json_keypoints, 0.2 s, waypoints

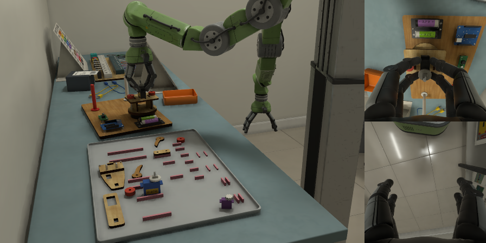R 70 -458 601, 0 0 -100, 99 13 0, 126, tips 18 -74 147, 18 74 147, -18 74 147, -18 -74 147. L 564 -14 948, 0 -1 -100, 89 45 0, 15, tips 18 15 146, 18 -16 146, -18 -16 146, -18 15 147. Base. Camera 314 1284 1314, 8 -93 -36, -100 -7 -3
{"right": {"points": [70.5, -458.8, 720.8, -1.9, -468.1, 600.7, 142.9, -448.9, 600.8], "thumb": [18.4, -73.9, 146.7], "index": [18.4, 73.7, 146.7], "middle": [-18.4, 73.7, 146.7], "ring": [-18.4, -73.7, 146.7]}, "left": {"points": [563.9, -13.3, 1067.6, 579.9, -6.3, 947.6, 548.7, -21.9, 947.6], "thumb": [18.0, 15.2, 145.8], "index": [18.4, -15.7, 145.6], "middle": [-18.4, -15.9, 146.4], "ring": [-18.4, 14.8, 146.8]}, "base": [0.0, 0.0, 0.000]}

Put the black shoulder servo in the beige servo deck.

{"right": {"points": [70.5, -458.1, 721.1, -2.2, -467.9, 601.3, 142.5, -448.2, 600.9], "thumb": [18.4, -73.8, 146.7], "index": [18.4, 73.6, 146.7], "middle": [-18.4, 73.6, 146.7], "ring": [-18.4, -73.6, 146.7]}, "left": {"points": [564.6, -13.0, 1065.0, 573.4, -9.8, 944.9, 555.3, -19.3, 945.1], "thumb": [18.0, 6.3, 142.3], "index": [18.4, -0.9, 139.6], "middle": [-18.4, 2.1, 138.9], "ring": [-18.4, -3.4, 139.2]}, "base": [-0.6, -0.2, 0.000]}
